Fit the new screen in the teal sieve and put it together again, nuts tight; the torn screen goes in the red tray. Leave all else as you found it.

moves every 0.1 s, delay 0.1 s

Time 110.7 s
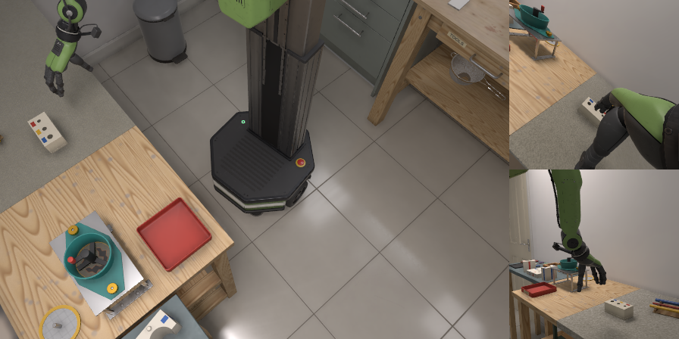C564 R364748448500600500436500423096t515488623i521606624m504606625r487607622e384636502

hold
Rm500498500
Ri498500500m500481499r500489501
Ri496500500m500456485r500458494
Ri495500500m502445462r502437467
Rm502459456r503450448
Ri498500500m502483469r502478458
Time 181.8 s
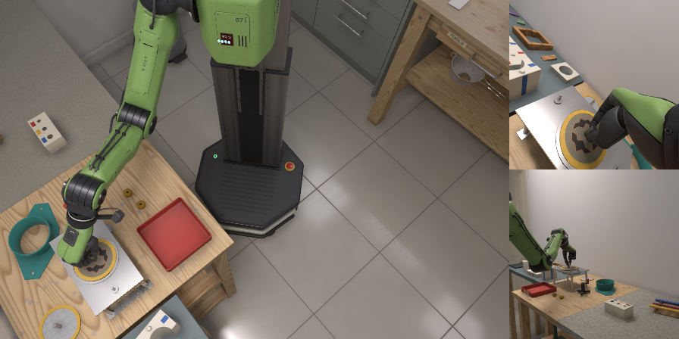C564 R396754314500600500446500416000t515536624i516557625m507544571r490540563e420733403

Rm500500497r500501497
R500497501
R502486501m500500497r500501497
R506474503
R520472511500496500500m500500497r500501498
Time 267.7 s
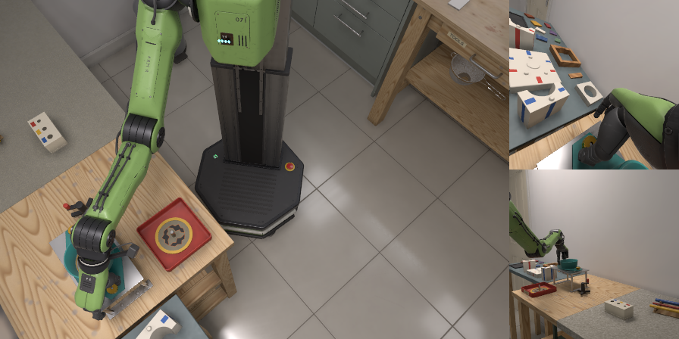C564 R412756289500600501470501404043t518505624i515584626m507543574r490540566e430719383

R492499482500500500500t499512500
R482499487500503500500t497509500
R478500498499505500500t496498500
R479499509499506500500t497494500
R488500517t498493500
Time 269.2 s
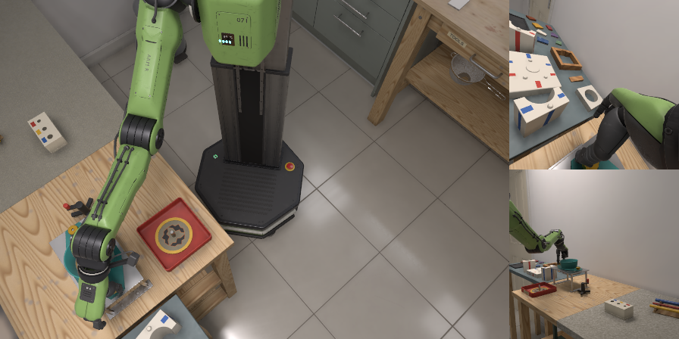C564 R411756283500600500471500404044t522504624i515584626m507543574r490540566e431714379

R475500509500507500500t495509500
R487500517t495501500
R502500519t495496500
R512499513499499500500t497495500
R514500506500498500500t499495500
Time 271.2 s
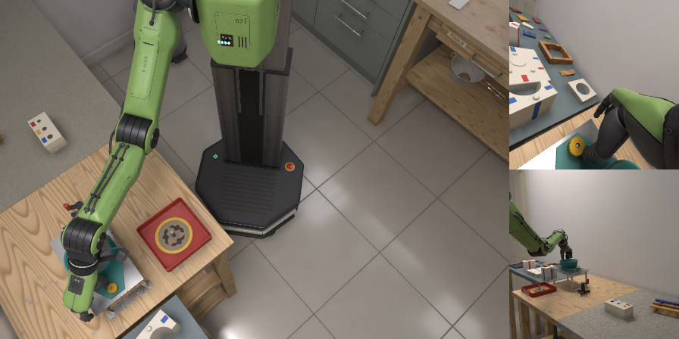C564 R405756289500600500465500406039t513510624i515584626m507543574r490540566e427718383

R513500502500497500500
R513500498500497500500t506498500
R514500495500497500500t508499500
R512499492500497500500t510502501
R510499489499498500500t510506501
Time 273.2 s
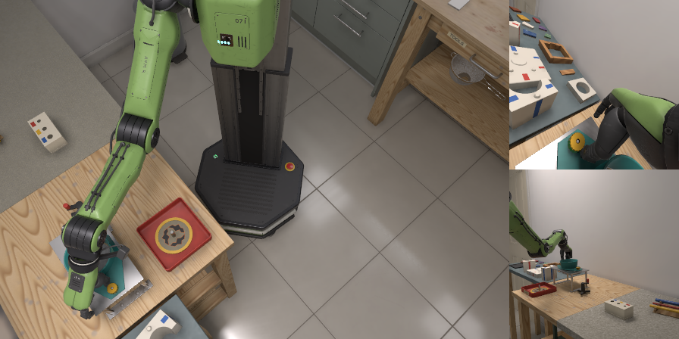C564 R405756290500600501465501407039t514509624i515584626m507543574r490540566e427719384

R513499501500497500500
R512499498500497500500t505500500
R512500494500497500500t506501500
R512500491500497500500t508503501
R512499494500497500500t508507501
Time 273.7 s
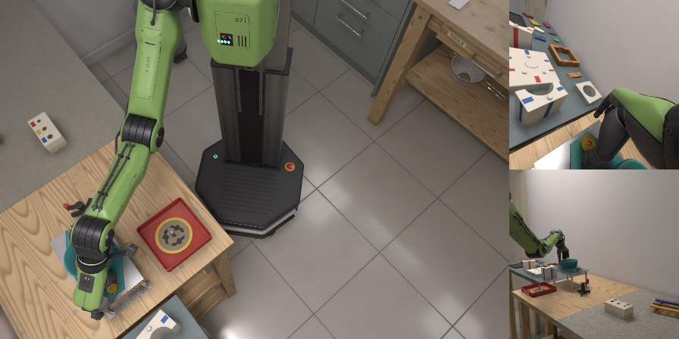C564 R410756289500600501470500405046t511503624i515584626m507543574r490540566e430720384

R513499501499497500500t507510501
R506501512500500500500t503509500
R493501524500504500500t498501500
R488499523500505500500
R494500512500503500500t496497500
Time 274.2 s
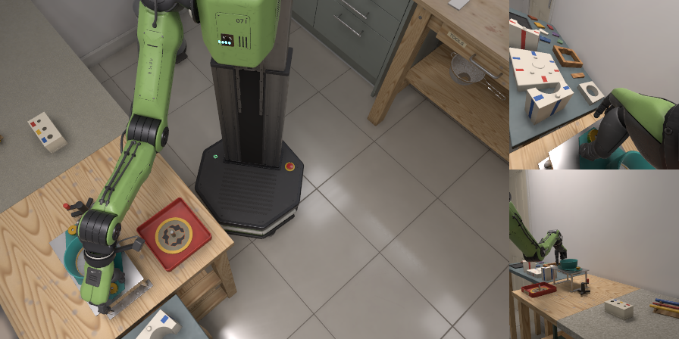C564 R412756294500600500469500405037t518512625i515584626m507543574r490540566e431724387

R500500502t498498500
hold
R500500499
R489500494500502500500
R474499485500505500500
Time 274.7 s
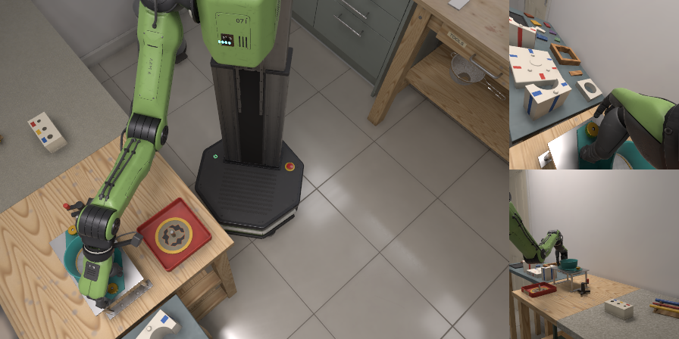C564 R411756296500600500468500405039t515509625i515584626m507543574r490540566e430726389

R476499482500505500500
R493500487500501500500
R508501495500498500500
R513499500499497500500
R513499500499497500500
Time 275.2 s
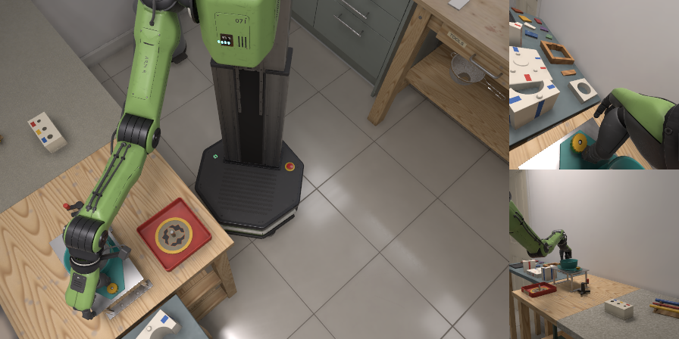C564 R406756290500600500465500406039t511510624i515584626m507543574r490540566e428719384

R513499498500497500500t505499500
R512499495500497500500t508500500
R513499492500497500500t511501500
R515499494500497500500t513503501
R517498500499497500500t516507501
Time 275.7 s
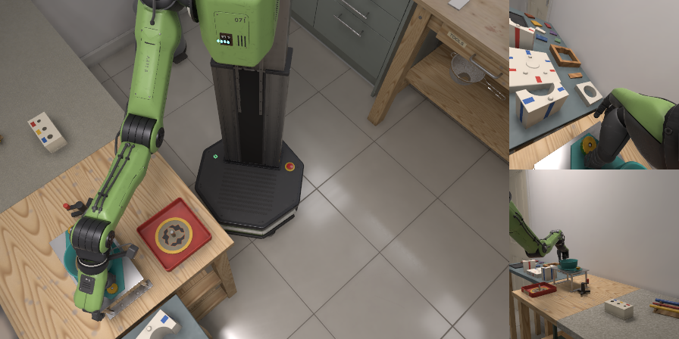C564 R411756289500600501471501404046t506503623i515584626m507543574r490540566e430719383

R509499510499500500500t515510501
R493501523500505500500t501504500
R486500524500506500500t495500500
Rt494499500
R499500503t496499500
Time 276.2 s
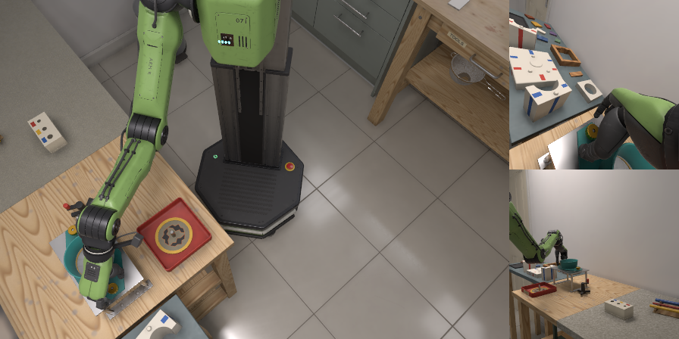C564 R411756296500600499468499405038t518510624i515584626m507543574r490540566e431726389

R502501498501500500500
R501501499
hold
hold
hold
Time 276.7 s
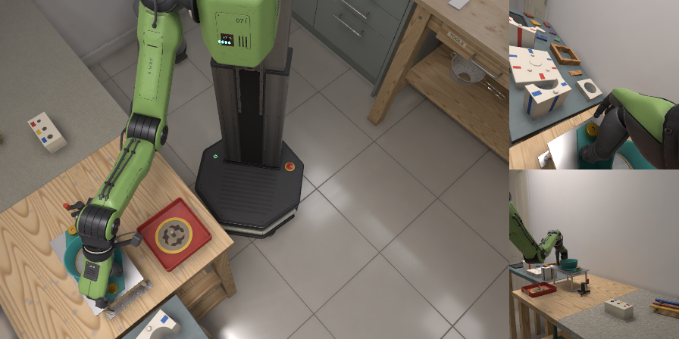C564 R411756296500600500468500405039t515510624i515584626m507543574r490540566e430726389

R500500500
hold
R499500501
hold
hold
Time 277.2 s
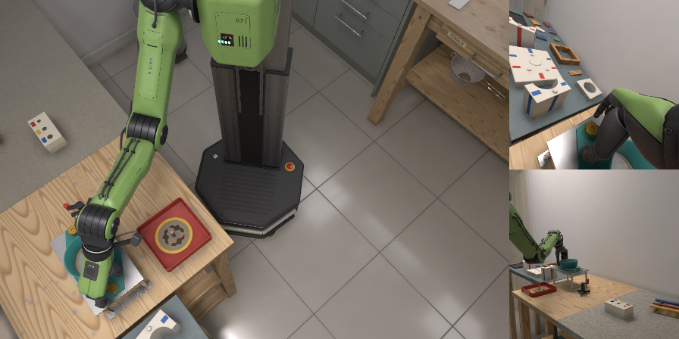C564 R411756296500600500468500405039t515510624i515584626m507543574r490540566e430726389

R500485500499503499500t500498500
R500470501498505497500
R497457504497508496500t500499500
R493456509496511496500
R486466519496514496500
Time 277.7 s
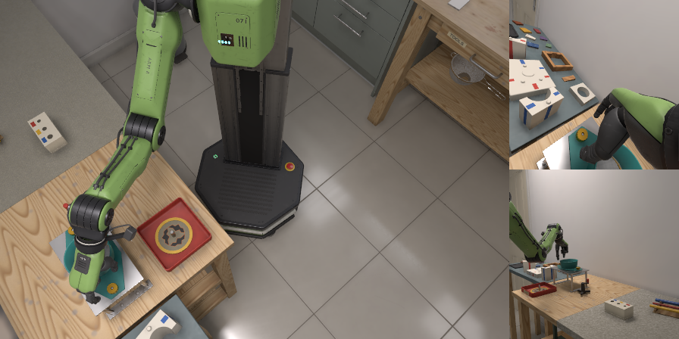C564 R410743297504600496460498409040t515508624i515584626m507543574r490540566e429724388

R481482528496516496500
R478494533497516497500
R477499534497516497500
R477501534496517497500
R478501533496517497500
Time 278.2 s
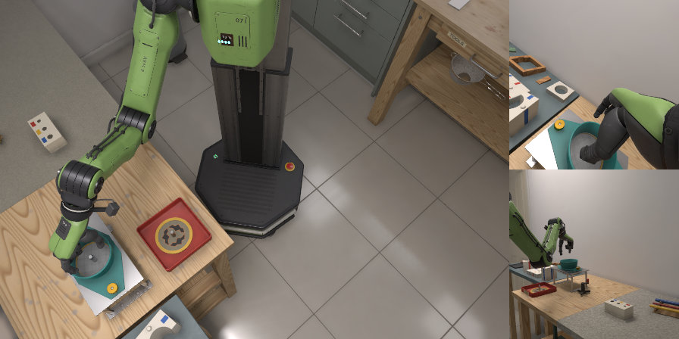C564 R400736312508599487435495424040t515508624i515584626m507543574r490540566e421729397

R478502533496517498500
R478504533496517498500
R477510534496516499500
R477515535497516499500
R476521536498516499500
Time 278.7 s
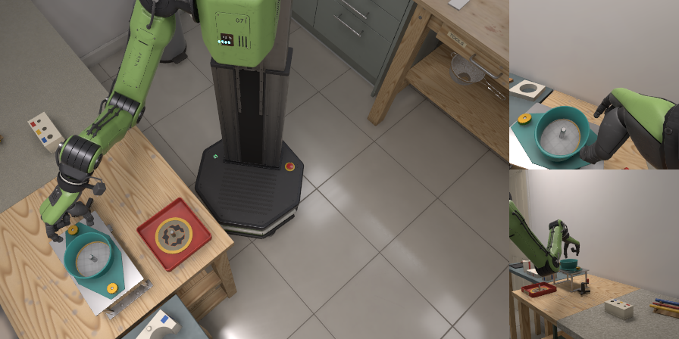C564 R389739329505597477415492447040t515508624i515584626m507543574r490540566e411735413

R475525537499515500500
R475527537500514500500
R475527537501514500500
R476527535501514500500
R478528532500512500500
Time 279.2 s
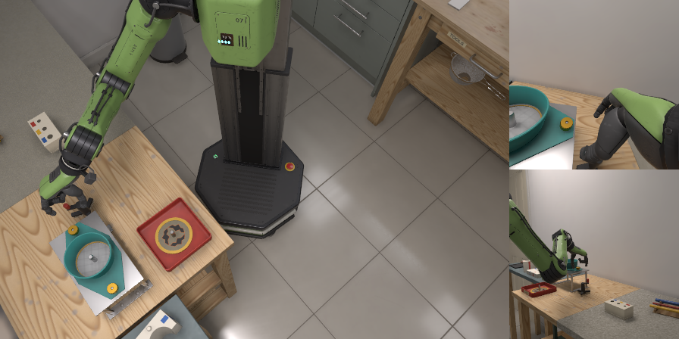C564 R376752348499597475404492472040t515508624i515584626m507543574r490540566e400735435

R484527523500507500500
R491524514
R496515506
hold
hold
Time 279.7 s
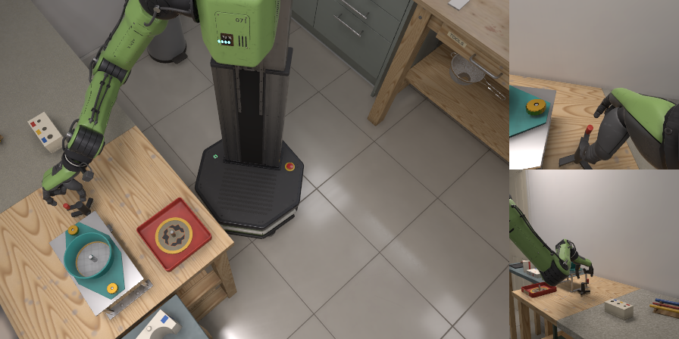C564 R370763357497597475402492481040t515508624i515584626m507543574r490540566e397734447

hold
R501499500500499500500
hold
R500500500
R500500500500500500500
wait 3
R501500499
hold
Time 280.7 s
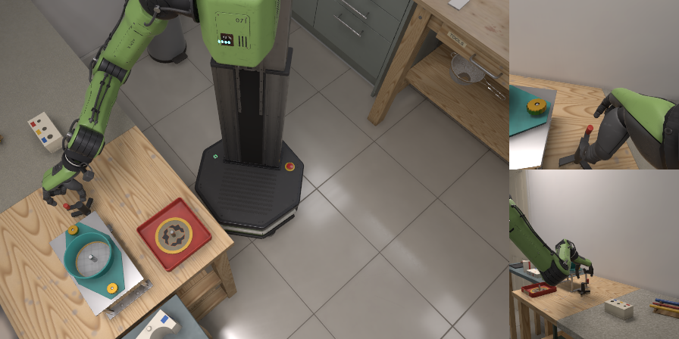C564 R370763357497597475402492480040t515508624i515584626m507543574r490540566e397734447

hold
hold
R501509500500497500500
R501517500500495500500
R501521501500494500500
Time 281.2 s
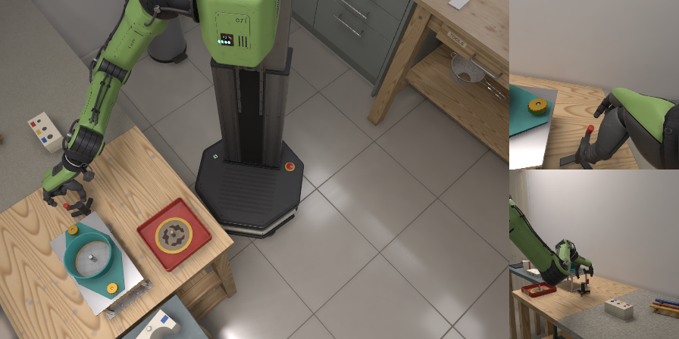C564 R370764356498597475403492478040t515508624i515584626m507543574r490540566e397734447

R501519501500494500500
R501515500500496500500
R501510500500497500500
R501505500
hold
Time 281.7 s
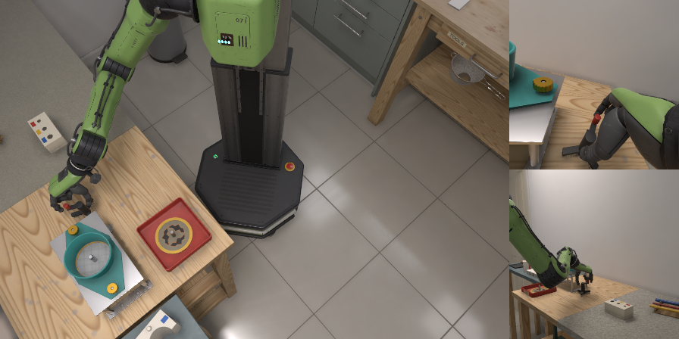C564 R370773356500597475405492470040t515508624i515584626m507543574r490540566e399735450

hold
Rt500504500i500498499
Rt500505500i500497499
Rt500505500i500496500
Rt500504500i500495500
Rt500504500i500495500
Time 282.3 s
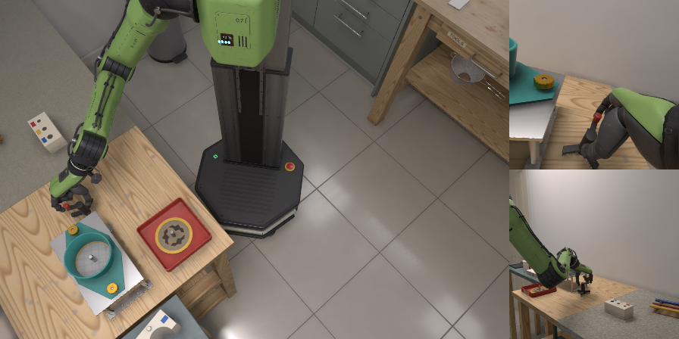C564 R371773356500597475405492469034t515513624i515581625m507543574r490540566e399736451

Ri500495500
Rt500503500i500495500
Rt500504500i500495500
Rt500503500i500497500
Rt500511499i501490499m500500498r500500498
Rt501518497i502483497m500500497r500500497
Rt501520496i502481496m500500497
Rt502522495i503479495m500500497r500500497
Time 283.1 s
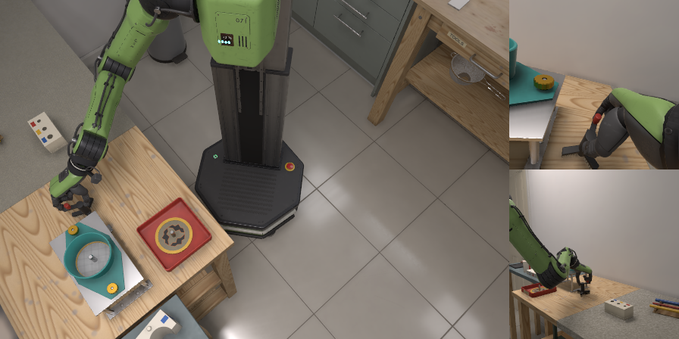C564 R371773356500597475405492469026t515517625i515574625m507543572r490540564e399736451

Rm500500497r500500497
Rm500500497
Rm500500497r500500497
hold
R500497500i502478495m500500497r500501497
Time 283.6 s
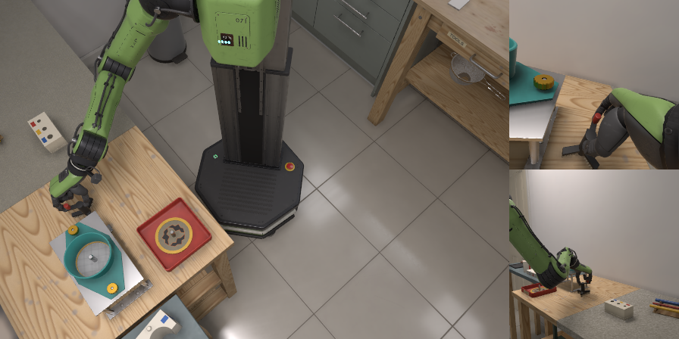C564 R371773356500597475405492469025t515518624i516574626m507543567r490540559e399736451

R501486500500504500500
R501471500500508500500
R501457499500511500500m500501498r500501499
R501448499500513500500
R501444500500513500500
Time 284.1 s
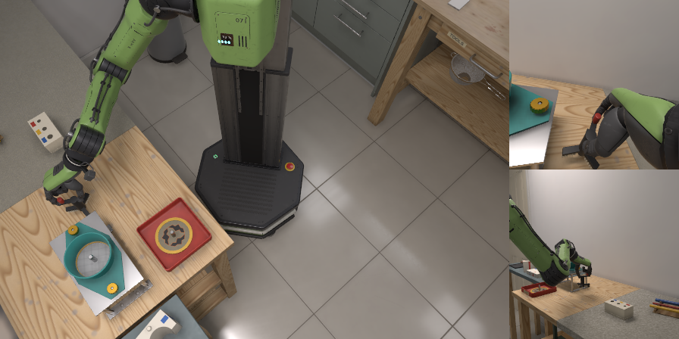C564 R371760356497597475402492481026t515518624i516574626m507544564r490542557e397734447

R501443499500511500500
R504445493
R508449485501499500500
R513459475501490500500
R517468466500484500500
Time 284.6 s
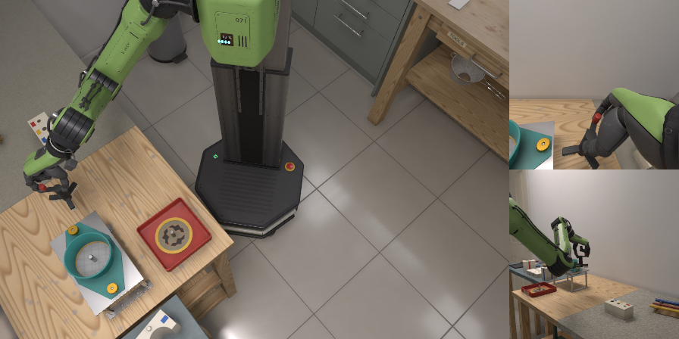C564 R373732352495597475401492490026t515518624i516574626m507544563r490542556e394729430

R520472461500482500500
R521473460500481500500
R522474458500481500500
R523476456500481500500
R525482453499481500500
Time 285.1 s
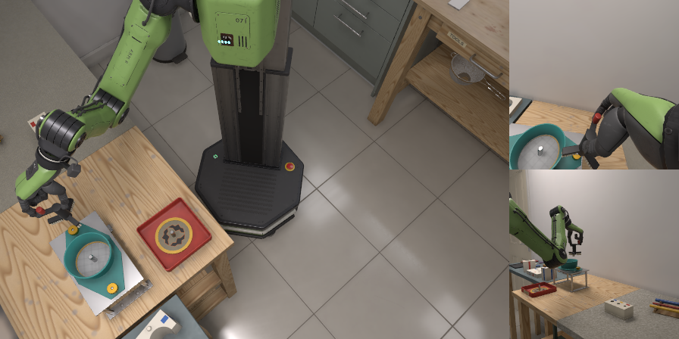C564 R384718332503597476409492459026t515518624i516574626m507544563r490542556e402726408

R525493454499482500500
R521514463499486500500
R514533474499490500500
R507541487
R503536496499498500500
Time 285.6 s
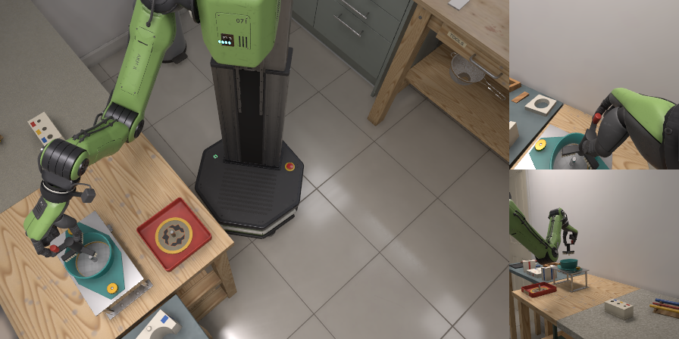C564 R394723313509597477423492437026t515518624i516574626m507544563r490542556e414725396

R501525501
R500515501500500500500
R500509500
R500507500500500500500
hold
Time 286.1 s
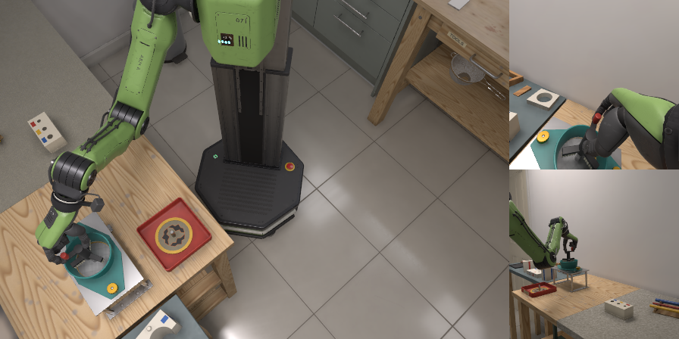C564 R394733312509597477424492436026t515518624i516574626m507544563r490542556e416730401

hold
Rt503521496m500501499r500501499
hold
hold
R500501500
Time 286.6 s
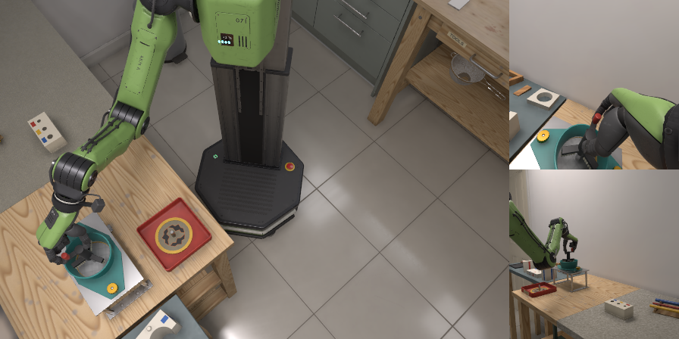C564 R394734312509597477424492436026t516518624i516574626m507545562r490543556e416730401

R500504500
R500506500
R500506500
R500506500
R501506500500499500500
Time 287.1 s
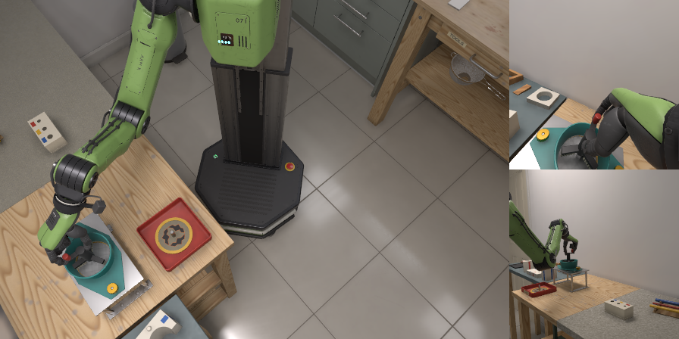C564 R394736312510597477424492436026t516518625i516574626m507545562r490543555e416731402

R501506500
R500505500
R500505500
R500505500
R500506500
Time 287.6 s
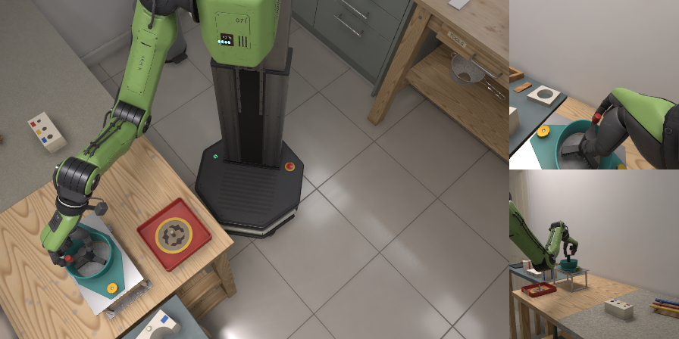C564 R394739312510597477424492435026t516518625i516574626m507545562r490543555e417732403

R500506500
R501506501
R501506501
R500505500
R500505500
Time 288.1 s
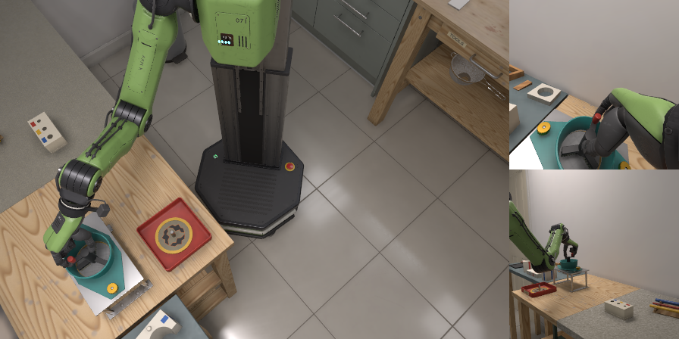C564 R394743313510597477424492435026t516518625i516574626m507545562r490543555e417733405

R500504500
R500503500500499500500
hold
hold
R500501500500500500500t500516497i501484497
R500498500501500500500t500506499i500494499
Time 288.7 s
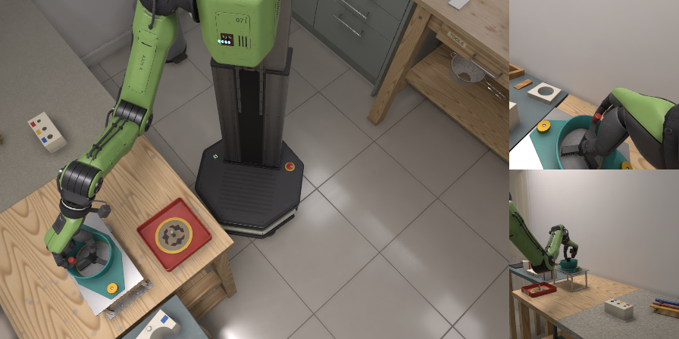C564 R394744312510597477425492435026t517518625i516574626m507545562r490543555e417733405

R501487499504497502500t500499500i500501500
R501474499508493504500t500498500i500502500
R504466502510490506500t501497500i501503500
R506466506511489506500t500496500i500504500
R509471510511488506500t499489500i500511500m500499505r500498504
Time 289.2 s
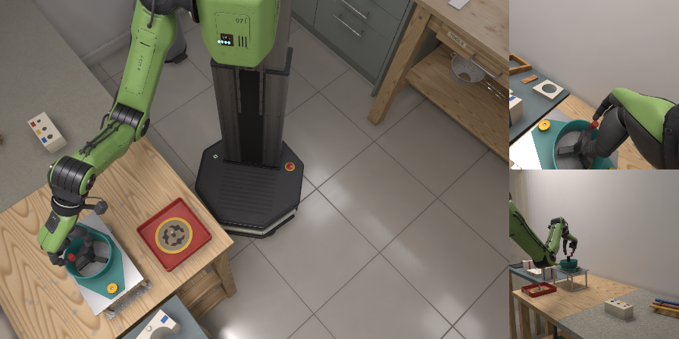C564 R395734313505599489432495427031t517515625i516577626m507545562r490543555e417729399

R512476514509488505500t499485500i500516500m500498507r500499505
R514481519506492503500m500499508r500500506
R514485520502496501500m500500506r500499506
R509492513m499500505
R504497505t499499500r500498504
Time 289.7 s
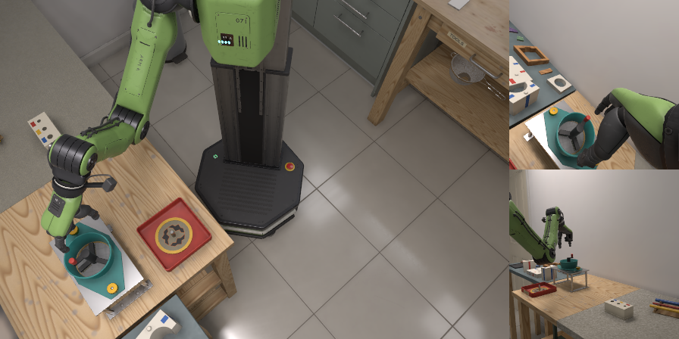C564 R401723322500600499444499417054t516499625i516594626m507544572r490541563e418726395

Rm500500502
Rr500500501
hold
hold
R500500500500500500500
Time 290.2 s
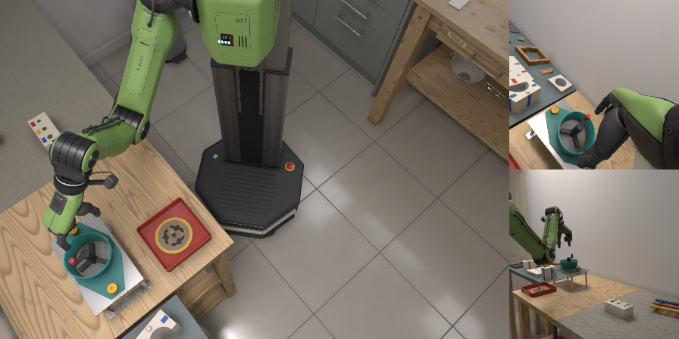C564 R401723323500600500444500417055t515499625i516594626m506544574r490540566e418726395

R500500500
hold
hold
hold
hold
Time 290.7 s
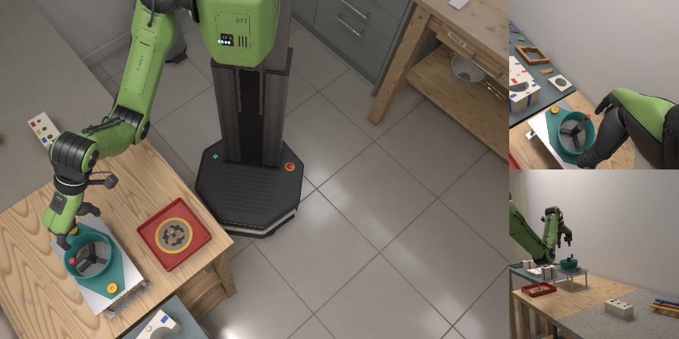C564 R401723323500600500444500417055t515499625i516594626m506544574r490540566e418726395

hold
hold
hold
hold
hold
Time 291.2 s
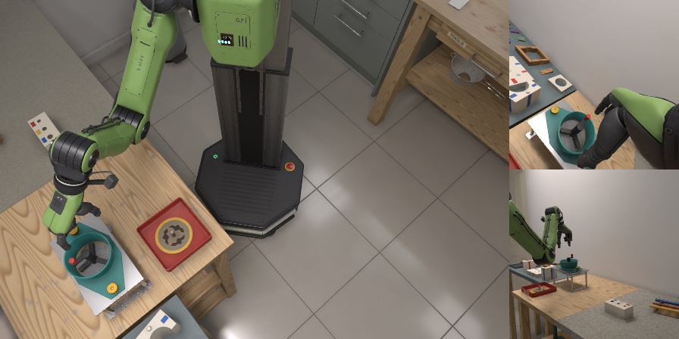C564 R401723323500600500444500417055t515499625i516594626m506544574r490540566e418726395

done
